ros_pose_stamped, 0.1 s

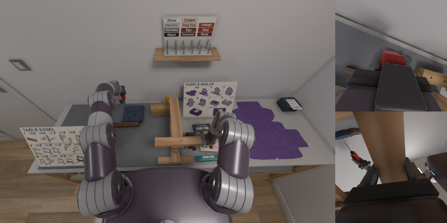R 358 -56 156, -2 100 0, -100 -2 6, 70. L 731 340 219, 56 13 -82, 22 -98 -1, 46. Base. Head -1 53. Camera 19 -1 925, 60 -1 -80, -2 -100 0
right_pose: {position: {x: 0.3581, y: -0.0561, z: 0.1564}, orientation: {x: -0.491, y: 0.511, z: 0.516, w: 0.481}}
right_gripper: {position: 0.0698}
left_pose: {position: {x: 0.7313, y: 0.3402, z: 0.2192}, orientation: {x: -0.948, y: -0.103, z: -0.297, w: 0.037}}
left_gripper: {position: 0.0461}
base: {forward: 0.0000, left: 0.0000, turn_left: 0.000}
head: {pan: -0.022, tilt: 0.925}

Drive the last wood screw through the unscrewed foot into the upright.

right_pose: {position: {x: 0.3582, y: -0.0560, z: 0.1565}, orientation: {x: -0.491, y: 0.511, z: 0.516, w: 0.481}}
right_gripper: {position: 0.0598}
left_pose: {position: {x: 0.7307, y: 0.3395, z: 0.2316}, orientation: {x: -0.948, y: -0.103, z: -0.298, w: 0.037}}
left_gripper: {position: 0.0362}
base: {forward: -0.0001, left: 0.0002, turn_left: 0.000}
